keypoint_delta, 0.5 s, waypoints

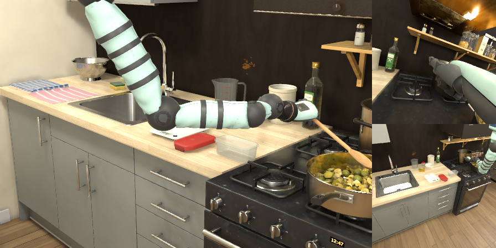R 389 451 1458, 28 79 54, 82 -49 29, 0, tips 65 95 79, 22 46 56, 5 45 54, -12 43 52, -28 43 53. Base. Camera 1530, 0 30 96, 100 0 0

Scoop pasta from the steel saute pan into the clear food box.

R499484503504491512505491509t500500500i500501500m500501499r500501499l500500500 B500500500
